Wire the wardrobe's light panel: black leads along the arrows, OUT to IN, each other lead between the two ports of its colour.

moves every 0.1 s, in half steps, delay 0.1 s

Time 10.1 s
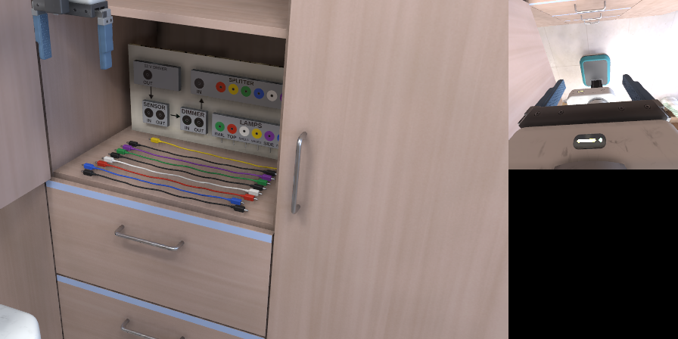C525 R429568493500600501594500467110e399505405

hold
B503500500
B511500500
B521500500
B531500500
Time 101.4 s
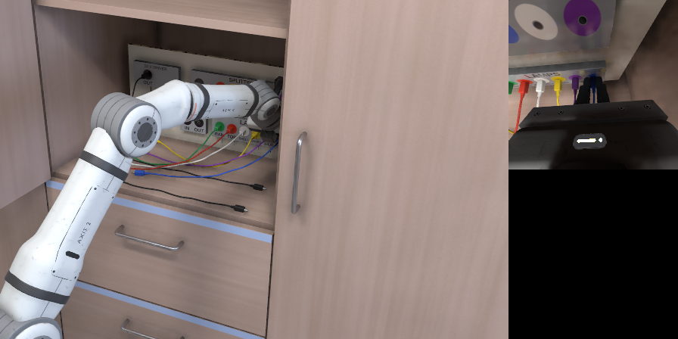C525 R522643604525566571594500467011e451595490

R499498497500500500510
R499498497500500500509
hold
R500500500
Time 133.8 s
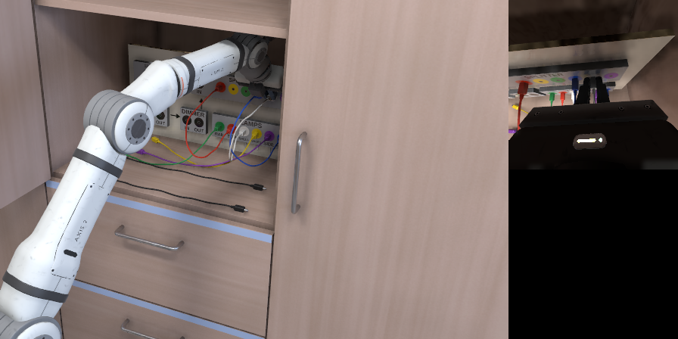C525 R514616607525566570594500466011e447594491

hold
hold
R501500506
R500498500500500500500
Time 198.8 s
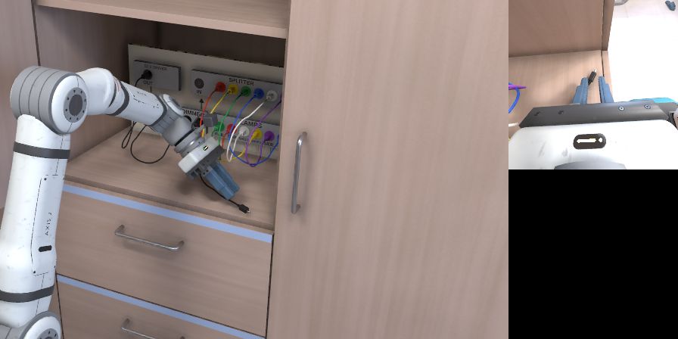C525 R496652541570567476467501406020e424580474

hold
R504502501500512500500
R508504498500524500500
R513510499498532499500
R514510497498536499500
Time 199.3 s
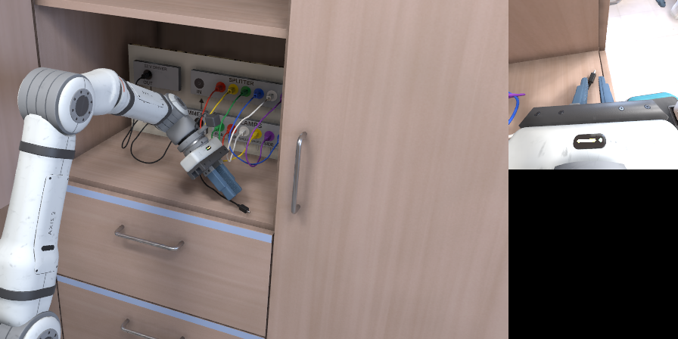C525 R498653541567567469457501410020e426581477

R516510499501540498500
R514510497501540498500
R512514496500530500500
R511520495500518500500
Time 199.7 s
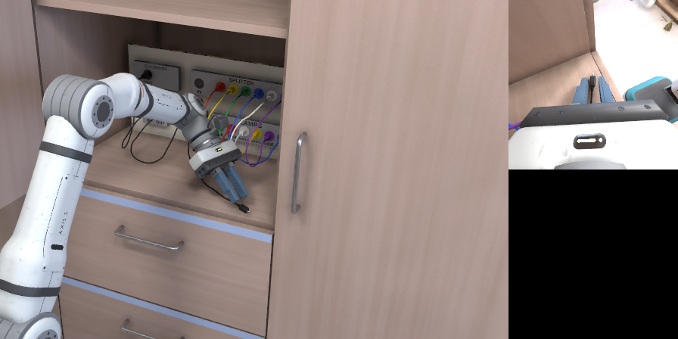C525 R501655540556567451434501425020e432587487

R509522494500510500500
R506520495
hold
hold
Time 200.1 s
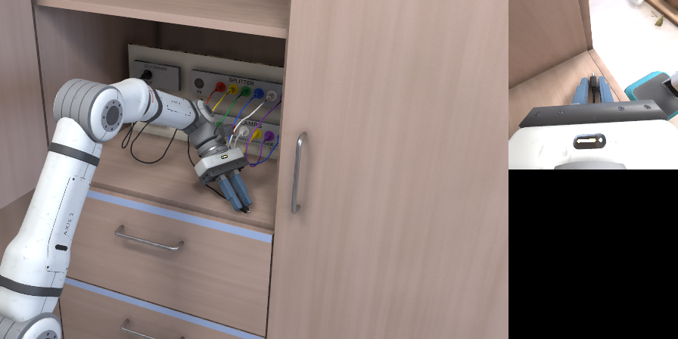C525 R502659539553567448429501430020e435590490

R500500500
R500500500500500500480
hold
hold
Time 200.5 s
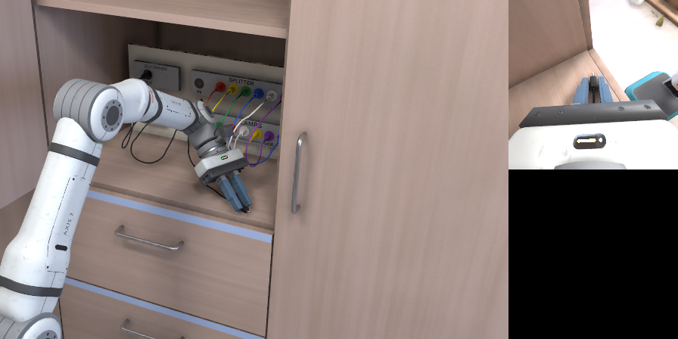C525 R502660539553567448429501430014e435590490

hold
hold
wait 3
R498484503500498500500
R494466508500494500500
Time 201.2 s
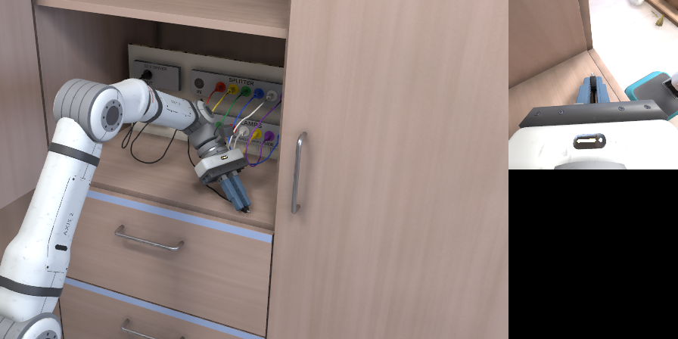C525 R502659539553567448429501430011e435590490

R486446520498484499500
R479434534498472499500
R471430546499464497500
R468434551499462497500
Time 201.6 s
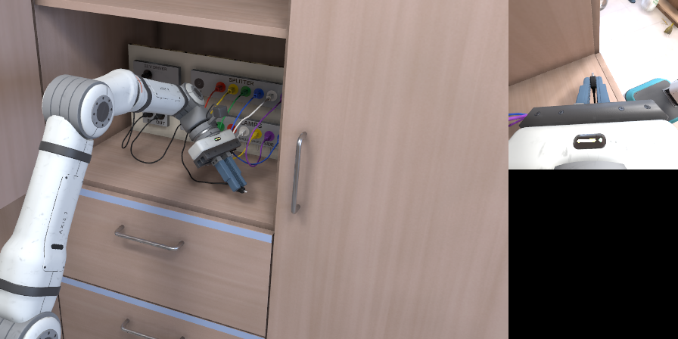C525 R499648545560566456440501420011e431587488

R466440552498460499500
R468444553498460499500
R469448552499460497500
R469454552499460497500
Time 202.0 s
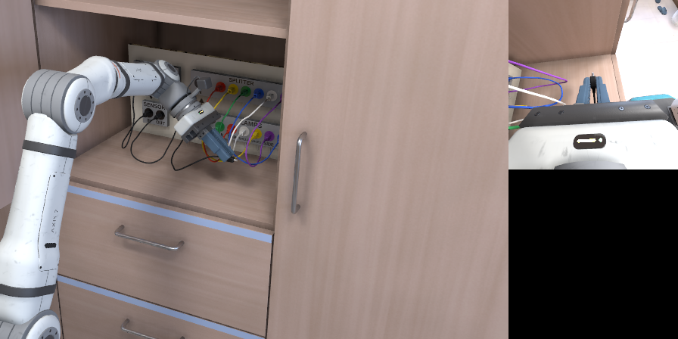C525 R491635555572565474466501406011e425584483

R469458552501460498500
R469458552501460498500
R469460552500460500500
R466464552500460500500
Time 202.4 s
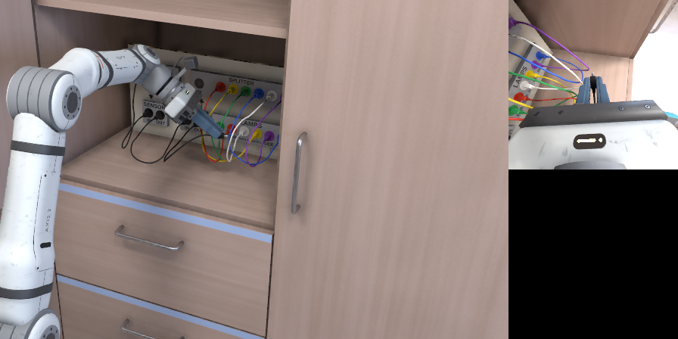C525 R485626566577564496494501400011e420581479

R466468552500460500500
R466468552500460500500
R466470552500460500500
R466474552502460501500
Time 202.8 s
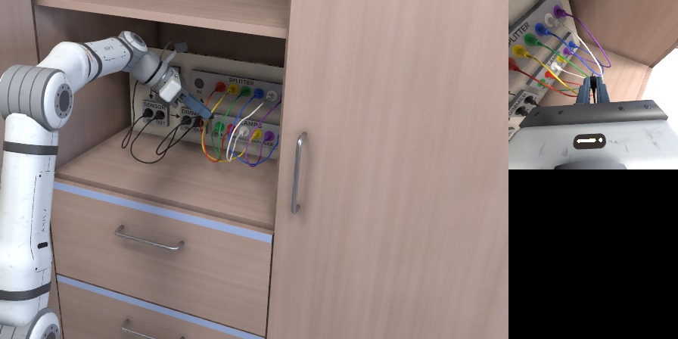C525 R477619577575564519524501403011e418580475

R468478553502460501500
R469480552502458501500
R469484552500458500500
R472486551499460502500
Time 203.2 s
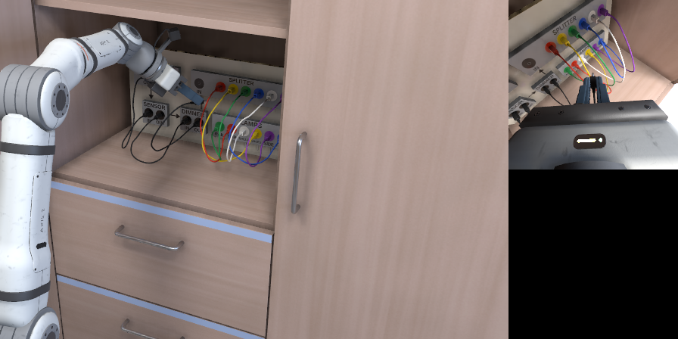C525 R470614588566564540551501414011e417579474

R475492553499460502500
R480496554499460502500
R484500552499460502500
R487504554499460502500
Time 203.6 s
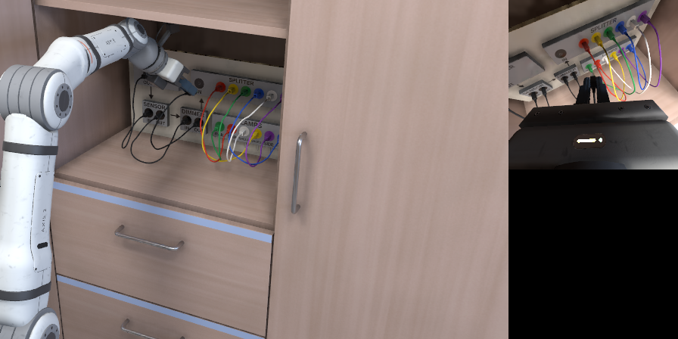C525 R465612599551565556574500433011e418580475

R490510554499460502500
R492510553499460502500
R497510554500466500500
R503510556500472500500
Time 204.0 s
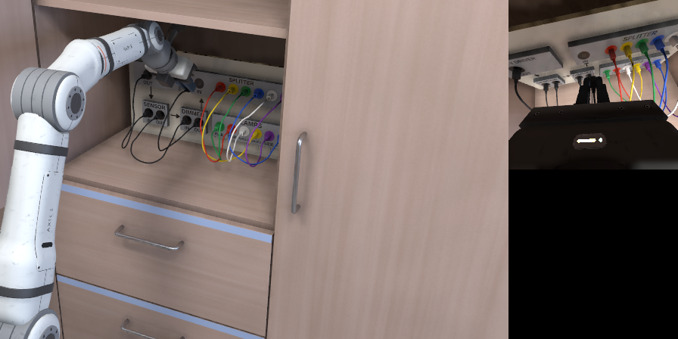C525 R463614611532566568590501456011e421582480

R505506545500484500500
R509502533500494500500
hold
R502500504
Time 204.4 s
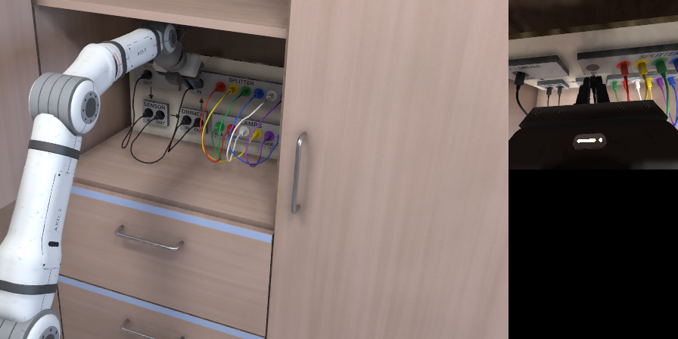C525 R464615620526566571594500466011e425587489

hold
hold
hold
R502500504
R505500511
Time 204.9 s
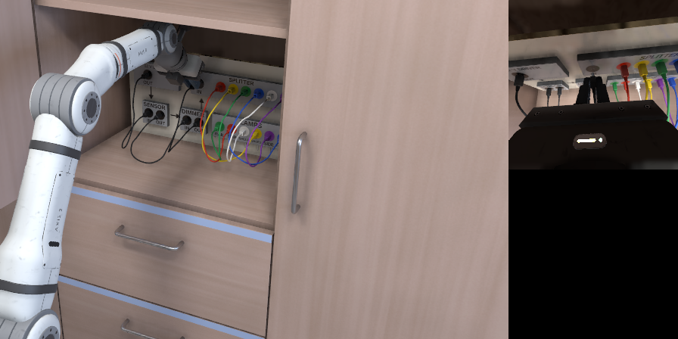C525 R464615620526566571594500466011e425587489

R509500516500498500500
R507500517
R506502516
R506502516
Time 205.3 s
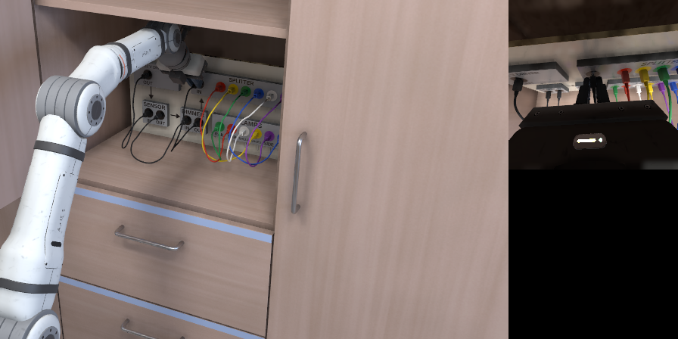C525 R465615623525566571594500466011e426589492

R506502516
R505502513
R505502513
hold
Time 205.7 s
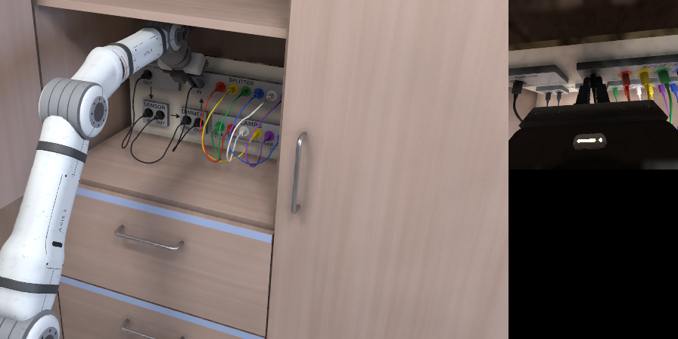C525 R466615624525567570594500466011e427591495

hold
R503502507
R500500500
hold
R500498500500500500500
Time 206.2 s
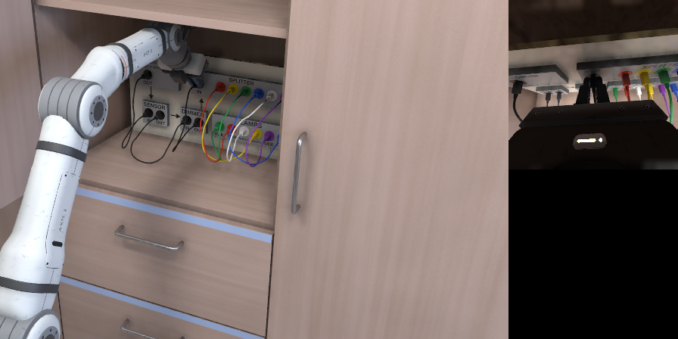C525 R466615624525566571594500466011e427590494

hold
hold
R500498500500500500510
R500498500500500500509
hold
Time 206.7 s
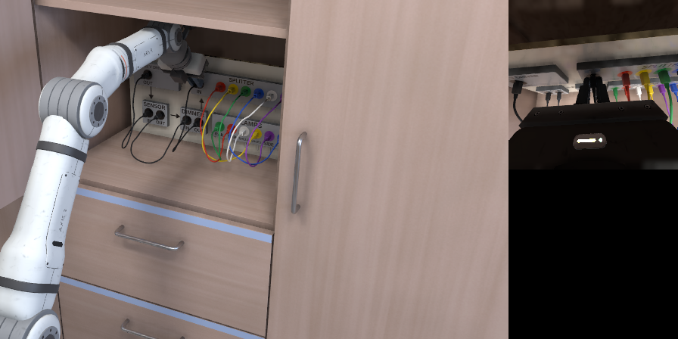C525 R466615624525567570594500466011e427590494

hold
hold
hold
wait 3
R499494494504500498500
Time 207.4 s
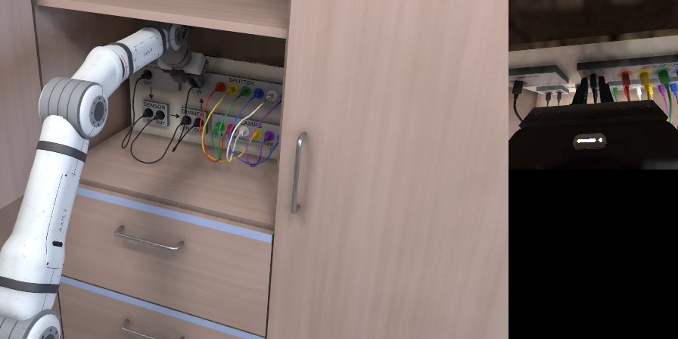C525 R466615624525567570594500466020e427590494

R495488489507500497500
R492474480512500496500
R489468473516500494500
R483466454516500494500
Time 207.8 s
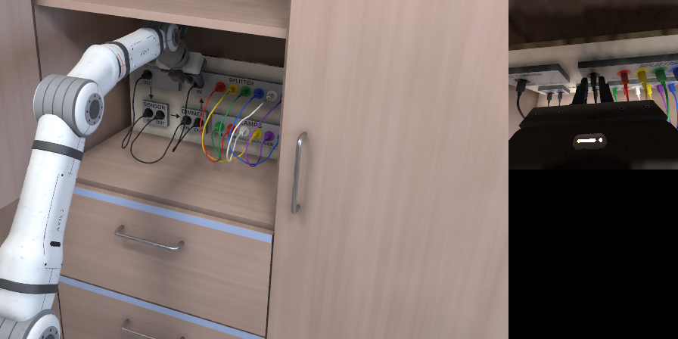C525 R465614622526564573594500466020e425587490

R475470434513500495500
R468474412509500497500
R463480399506500499530
R461484395
